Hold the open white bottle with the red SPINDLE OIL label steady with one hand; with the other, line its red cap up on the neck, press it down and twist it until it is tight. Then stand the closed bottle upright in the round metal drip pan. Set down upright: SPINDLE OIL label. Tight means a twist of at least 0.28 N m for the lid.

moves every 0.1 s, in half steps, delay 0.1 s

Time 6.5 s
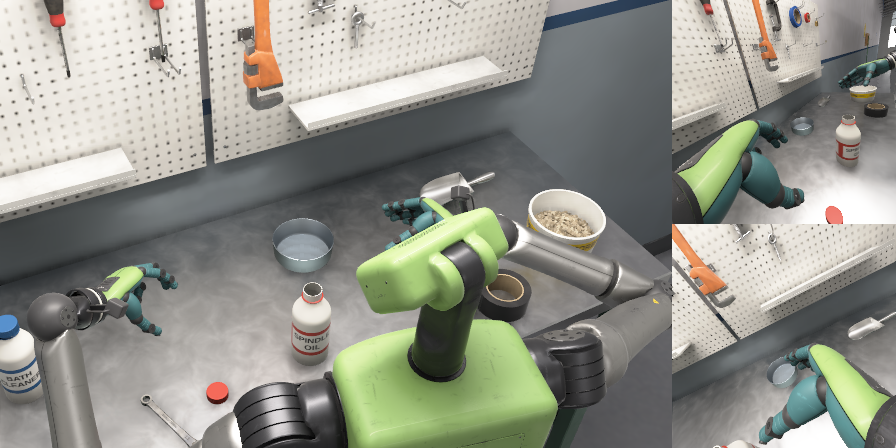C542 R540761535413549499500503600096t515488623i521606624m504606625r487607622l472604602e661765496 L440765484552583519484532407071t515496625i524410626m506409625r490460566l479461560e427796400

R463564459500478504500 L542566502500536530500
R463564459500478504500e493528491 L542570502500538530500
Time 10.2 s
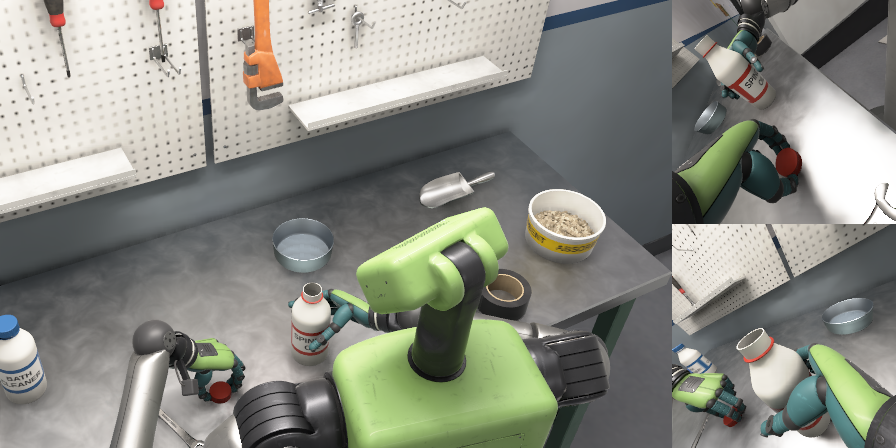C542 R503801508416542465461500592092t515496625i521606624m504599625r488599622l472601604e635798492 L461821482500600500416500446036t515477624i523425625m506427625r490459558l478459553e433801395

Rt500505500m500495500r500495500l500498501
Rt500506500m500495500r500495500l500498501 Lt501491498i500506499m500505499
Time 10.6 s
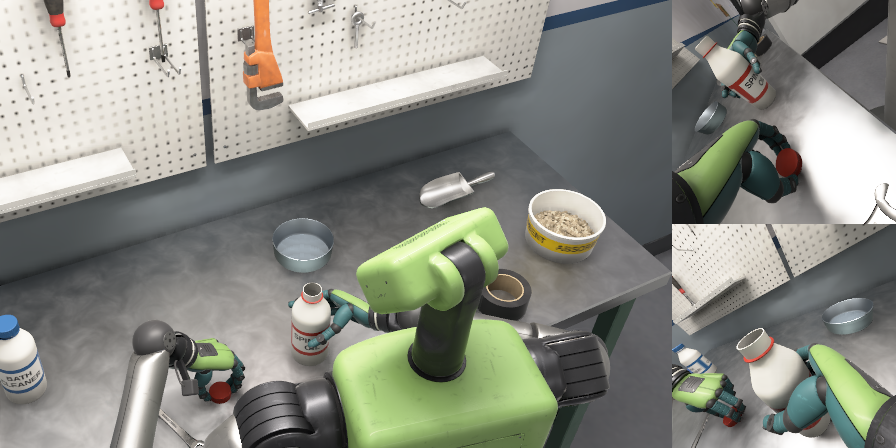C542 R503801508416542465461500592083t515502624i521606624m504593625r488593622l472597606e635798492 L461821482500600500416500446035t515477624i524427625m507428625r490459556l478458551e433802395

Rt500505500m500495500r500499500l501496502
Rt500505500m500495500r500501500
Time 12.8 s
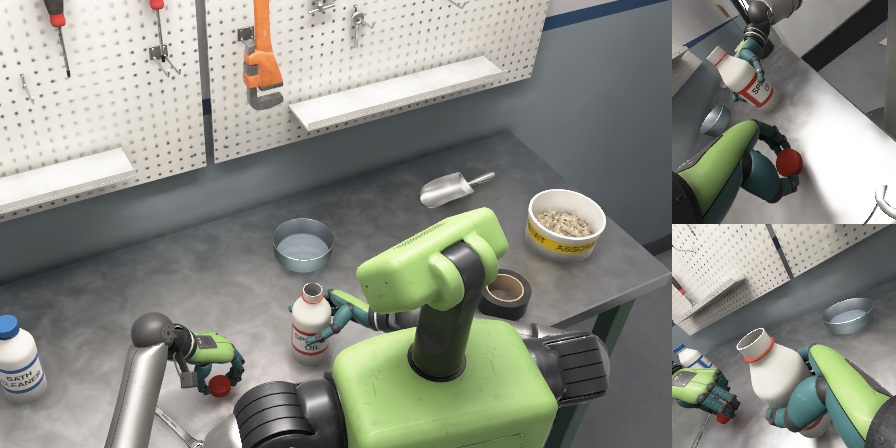C542 R503801508416542465461500592066t516510624i521596627m504588625r487590621l473590608e635798492 L461816483500600500416500446035t516477624i524427625m507428625r490457556l478458551e431800396

L505476504500492500500
L514458508500482500500
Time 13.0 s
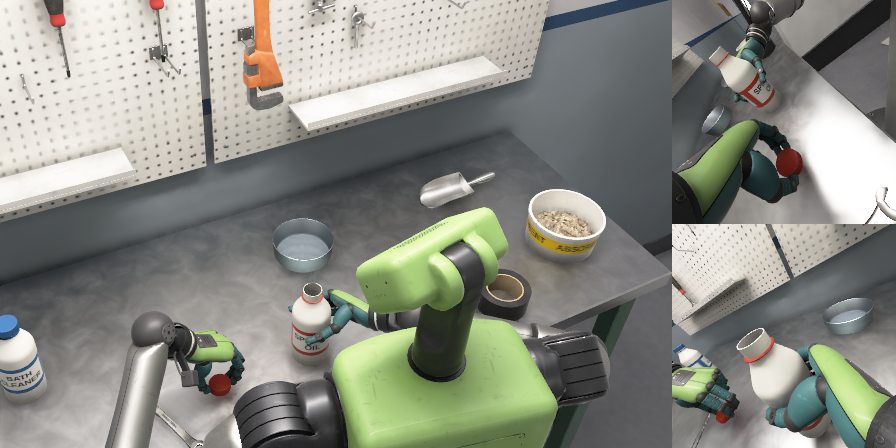C542 R503801508416542465461500592066t516510624i521596627m504588625r487590621l473590608e635798492 L462814483500600500417500445035t516477624i524427625m507428625r490457556l478458551e431800397

L521444511498470499500
L531438515498460499500
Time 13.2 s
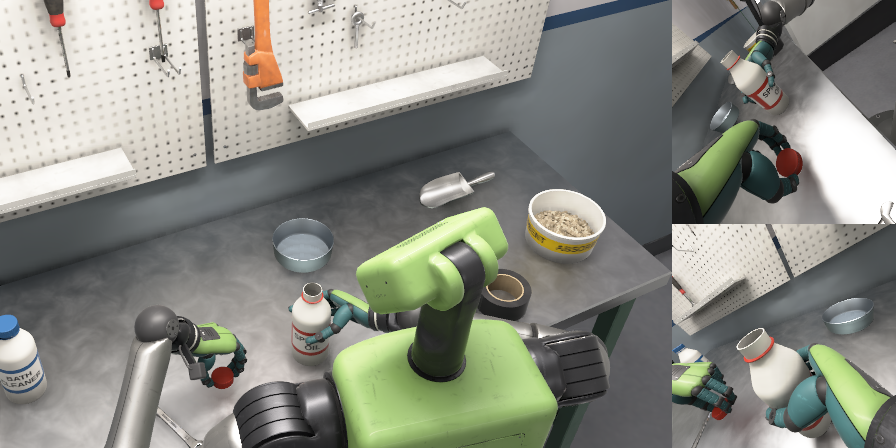C542 R503801508416542465461500592066t516510624i521596627m504588625r487590621l473590608e635798492 L464809484500600500422500438035t516477624i524427625m507428625r490457556l478458551e431800398

Ri500487502 L534434523500452500500e499502549
L527434535500450500500e499500571
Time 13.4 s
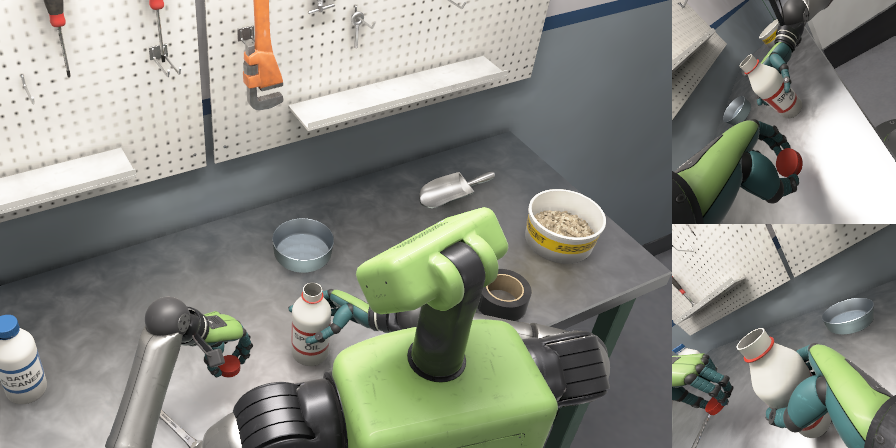C542 R503801508416542465461500592066t516510624i521596627m504588625r487590621l473590608e635798492 L467802486500600500433500426035t516477624i524427625m507428625r490457556l478458551e430800402

L519436547500450500500e492488588
L521432554500452500500e474458595
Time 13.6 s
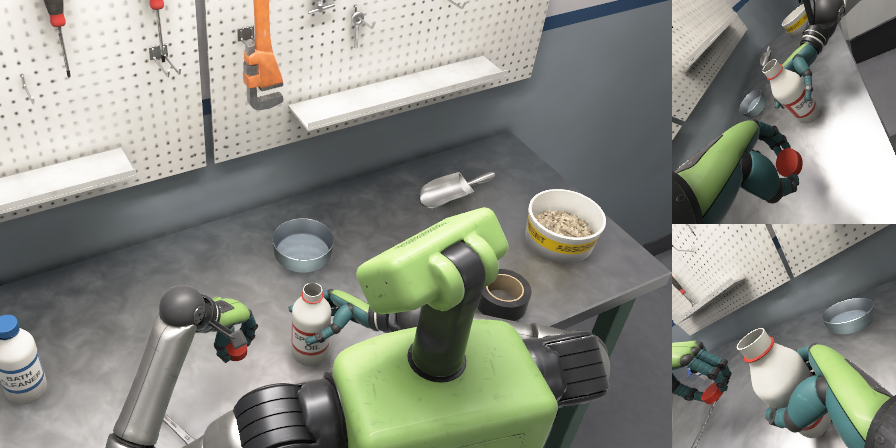C542 R503801508416542465461500592066t516510624i521596627m504588625r487590621l473590608e635798492 L470794490500600500448500414035t516477624i524427625m507428625r490457556l478458551e430800410

L527426555500450500500e460428601
L533426546500450500500e463416604
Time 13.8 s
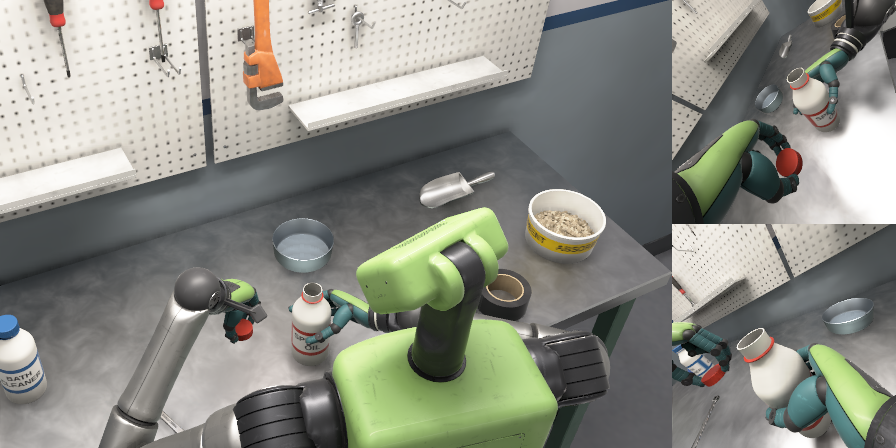C542 R503801508416542465461500592066t516510624i521596627m504588625r487590621l473590608e635798492 L472787496500600500465500406035t516477624i524427625m507428625r490457556l478458551e427796420

L540422538500448500500e478410610
L546422525500448500500e494404614
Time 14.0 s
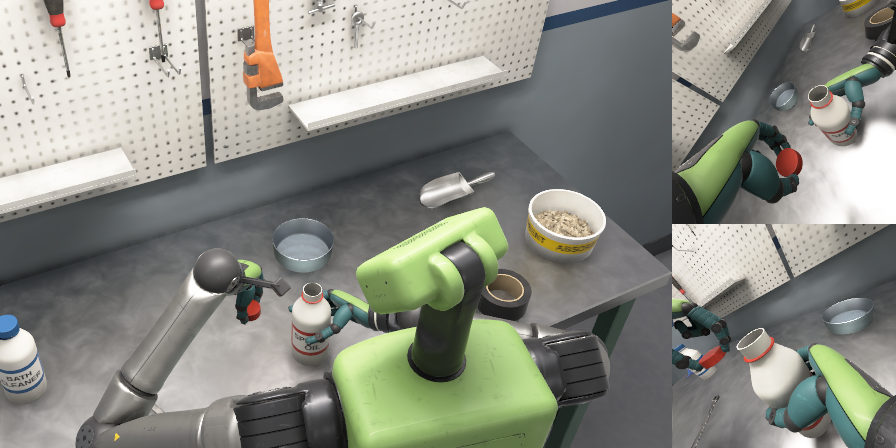C542 R503801508416542465461500592066t516510624i521596627m504588625r487590621l473590608e635798492 L477776502500600500488500401035t516477624i524427625m507428625r490457556l478458551e422781438

L548428514502450501500e508404607
L549440503503454499500e511402593
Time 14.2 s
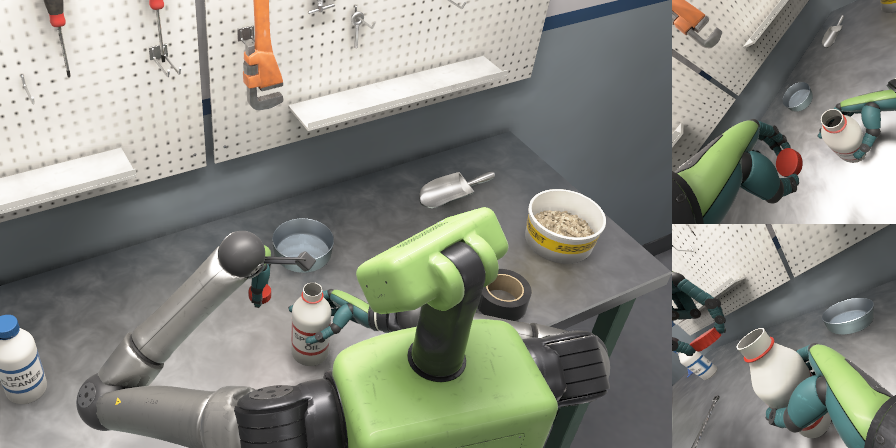C542 R503801508416542465461500592066t516510624i521596627m504588625r487590621l473590608e635798492 L481771504500600500502500400035t516477624i524427625m507428625r490457556l478458551e422776444

L545456495501456498500e502380568
L541476491500454500500e496360546
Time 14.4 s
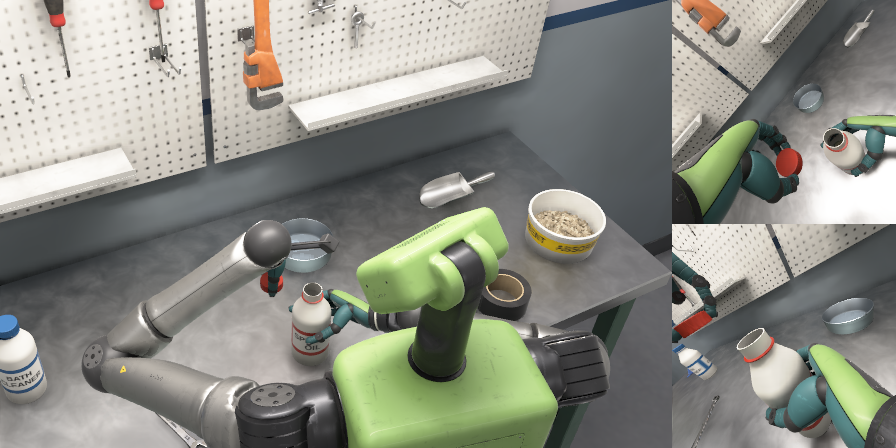C542 R503801508416542465461500592066t516510624i521596627m504588625r487590621l473590608e635798492 L487765504500600500520500402035t516477624i524427625m507428625r490457556l478458551e424766454

Rt501542489i500488502r501493500 L538494487500452500500e506360537
L537504494500450500500e523368538
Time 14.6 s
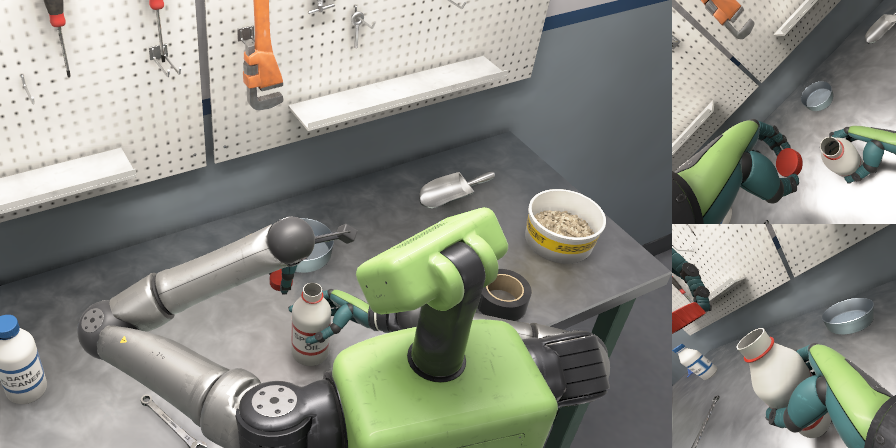C542 R503801508416542465461500592066t516510624i521596627m504588625r487590621l473590608e635798492 L491763503500600501537501407035t516477624i524427625m507428625r490457556l478458551e423751460

L535506504501450498500e540384540
L536504513501450498500e554396542
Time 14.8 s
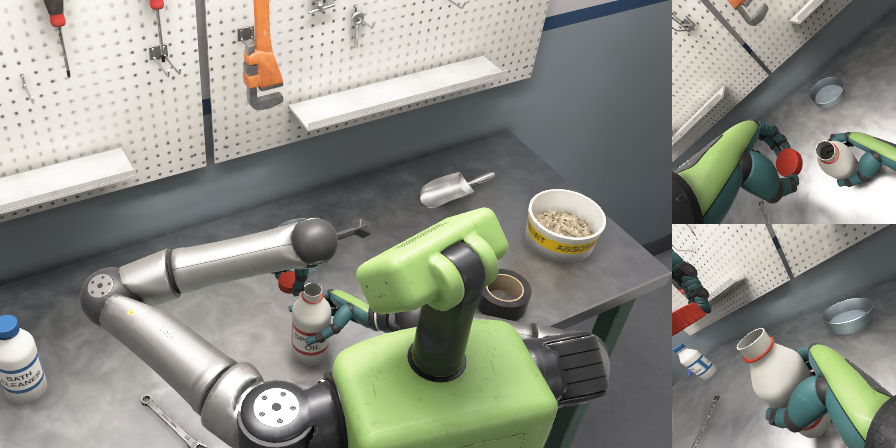C542 R503801508416542465461500592067t515510624i521596627m504588625r488590621l473590608e635798492 L495764502500600500553501415035t516477624i524427625m507428625r490457556l478458551e425736464

L535500519500450500500e565410542
L535500521500452500500e566426538
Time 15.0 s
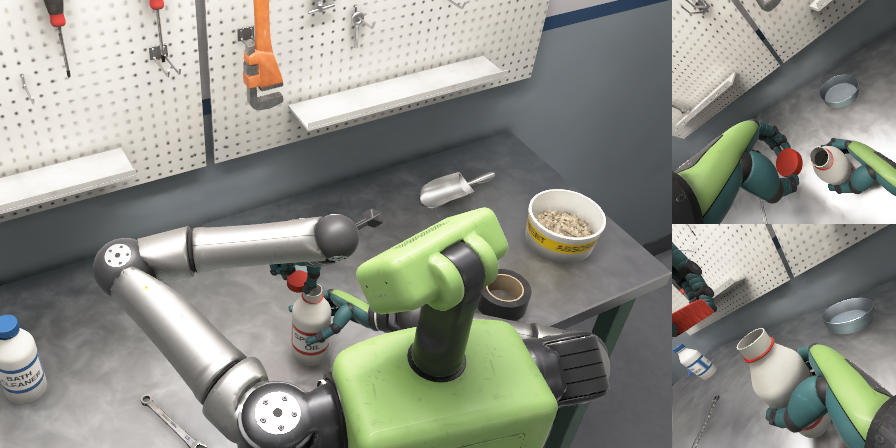C542 R503801508416542465461500592067t515510624i521596627m504588625r488590621l473590608e635798492 L499764504500600501572501431035t516477624i524427625m507428625r490457556l478458551e435720471

L535500519500454500500e566440534
L529500514500464500500e555458525
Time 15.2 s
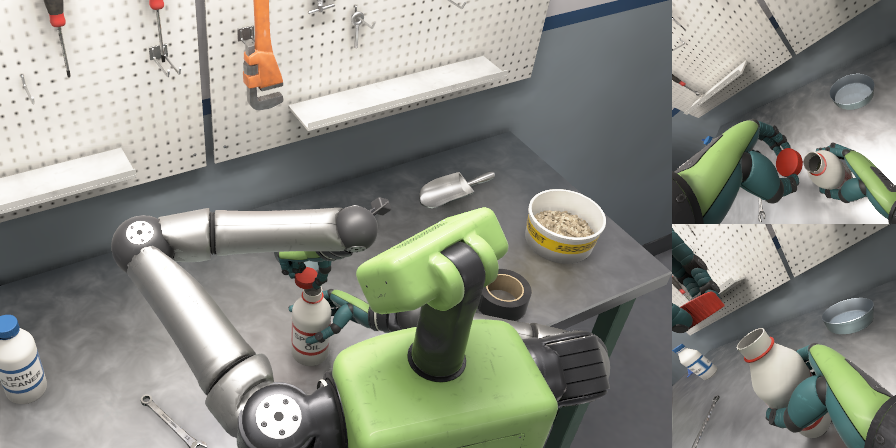C542 R503801508416542465461500592067t515510624i521596627m504588625r488590621l473590608e635798492 L502764506500600500581500441035t516477624i524427625m507428625r490457556l478458551e438716473

L518500510500476500500e535476515
L508502506501486498500e518488508
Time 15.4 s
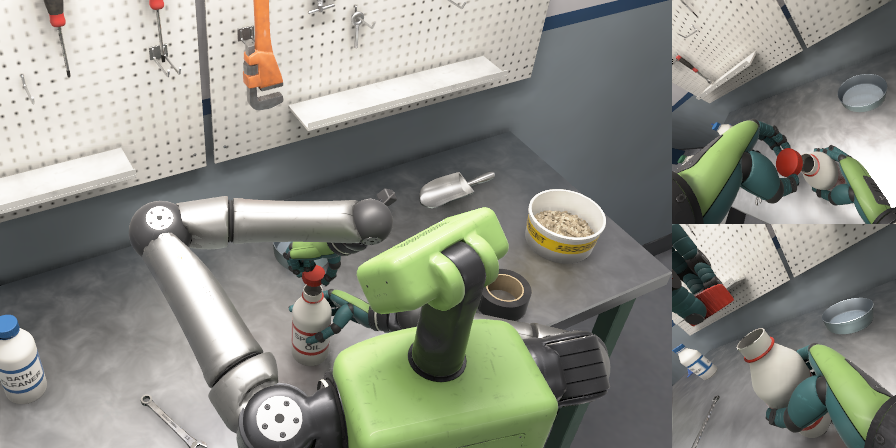C542 R503801508416542465461500592067t515510624i521596627m504588625r488590621l473590608e635798492 L505764508499600500587501452035t516477624i524427625m507428625r490457556l478458551e445711476

hold
Ri501488502m500484498 Lt500490498
